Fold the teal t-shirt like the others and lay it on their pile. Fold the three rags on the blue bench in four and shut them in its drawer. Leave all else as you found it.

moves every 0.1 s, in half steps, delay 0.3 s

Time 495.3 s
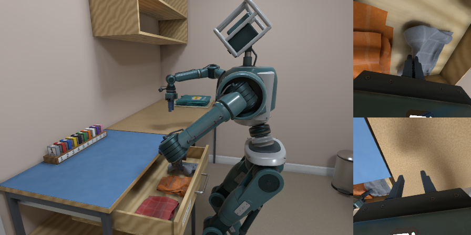C515 R490589619499600500529500596043e564525628 L503648520511593536527463589003e496576427

L499506498
L499512496502500499510
L498510494500500500500
L498504494496500501513
L496498487492500502500
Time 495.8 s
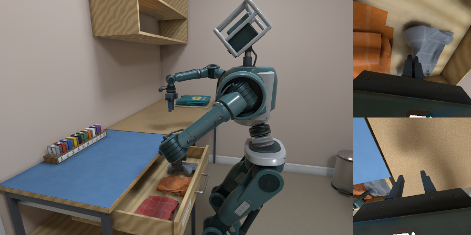C515 R490589619499600500529500596043e564525628 L503649520511593536527463589003e496577427

L493496477488500503497
L489494464485500504500
L489490462485500504500
L492476471488500503500
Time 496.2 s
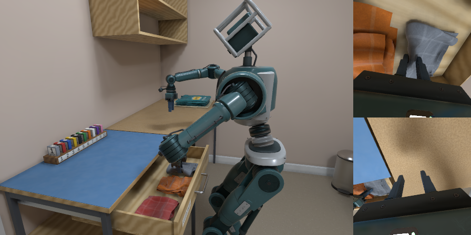C515 R490589619499600500529501596043e564525628 L502650517510594532527466590021e496577427

L496460487492500502500
L498450492492500502500
L498446494494500502500
L498446492496500501500
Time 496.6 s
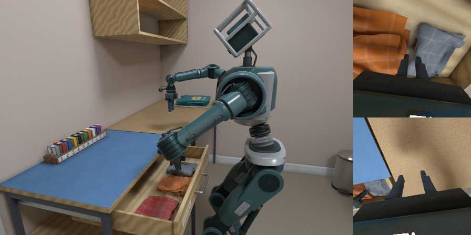C515 R490589619499600500529500596043e564525628 L500646511507597524528475593018e495573425

L495450489496500501497e487468491
L494452485
L492452481
L492452481498500501500
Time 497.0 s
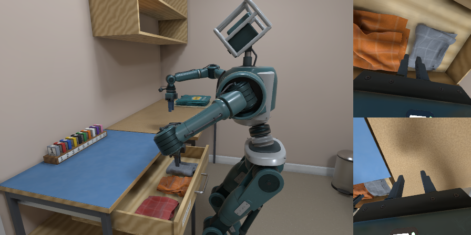C515 R490589619499600500529500596043e564525628 L500636510506598520528479594018e492568424

L490452480
L491456478498500499500
L491458476498500499497
L492462473
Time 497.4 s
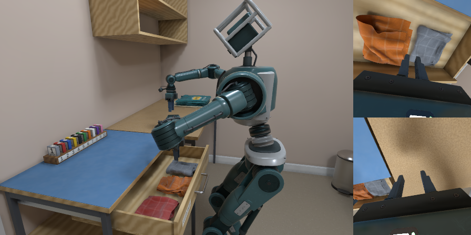C515 R490589619499600500529500596043e564525628 L498625505505598519528481594015e491562420

L492464471
L491466467
L487468464498500501495
L489472464
